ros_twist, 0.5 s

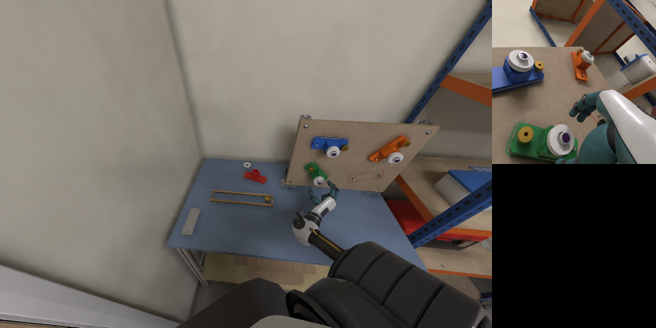R 311 -574 974, 81 -59 0, -51 -70 50, 63, tips 15 8 124, 24 85 125, 6 85 125, -10 41 65, -21 39 59. Base. Head -30 42. Camera 63 -47 1544, 64 -37 -67, -50 -87 0

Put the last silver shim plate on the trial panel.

twist: {linear: {x: -0.043, y: 0.031, z: 0.000}, angular: {x: 0.00, y: 0.00, z: 0.00}}
gripper: {position: 0.062}
thumb: {thumb_x: 0.000, thumb_y: 0.000, thumb_z: 0.000}
index: {index_x: 0.000, index_y: 0.000, index_z: 0.000}
middle: {middle_x: 0.000, middle_y: 0.000, middle_z: 0.000}
ring: {ring_x: 0.000, ring_y: -0.002, ring_z: 0.002}
little: {little_x: 0.000, little_y: 0.000, little_z: 0.002}
cmd_vel: {linear: {x: 0.000, y: 0.000}, angular: {z: 0.000}}
head: {pan: 0.00, tilt: 0.00}
